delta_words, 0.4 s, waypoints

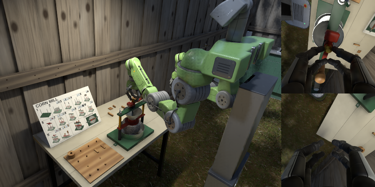R 321 642 1372, 2 99 14, -99 0 12, 19, tips 18 -18 146, 18 18 146, -18 18 146, -18 -18 146. L 4 637 1160, 8 98 16, -90 0 44, 17, tips 18 16 146, 18 -17 147, -18 -7 143, -18 6 143. Base. Camera 932, 3 46 89, 100 -7 0

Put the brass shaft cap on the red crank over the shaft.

R right 0 tipaway 0 open 1t500500500i500500500m500500500r500500500 L down 3 close 15t500492497i500512496m500502499r500497498 B500500500
